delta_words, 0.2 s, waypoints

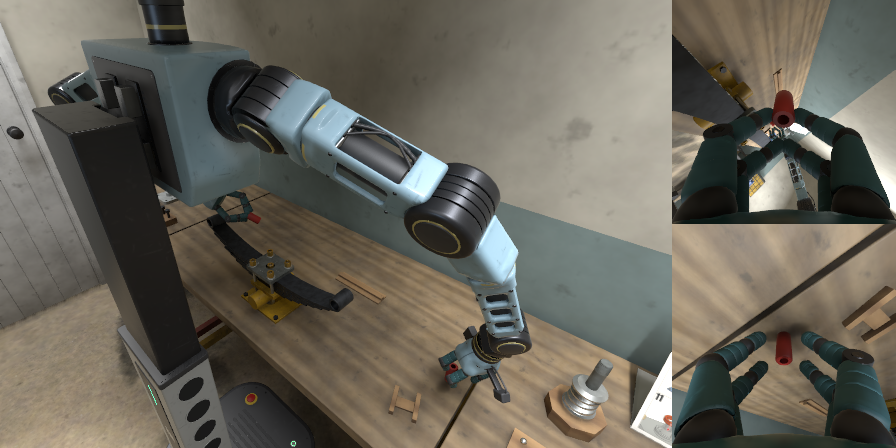R 290 675 475, -7 96 29, -97 -1 -23, 35, tips 19 -26 131, 19 26 131, -19 26 131, -19 -26 131. L -261 521 897, 86 50 -11, 48 -69 54, 17, tips 19 16 130, 19 -17 131, -19 -6 127, -19 5 127. Base. Camera 740, 1 52 85, 100 -2 0

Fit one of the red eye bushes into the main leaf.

R right 0 tipaway 0 close 1i500500500m500500500r500500500 L left 29 up 1 near 21 tipaway 5 tipright 5 close 15t500484493i500526488m500513494r500488493 B500500500
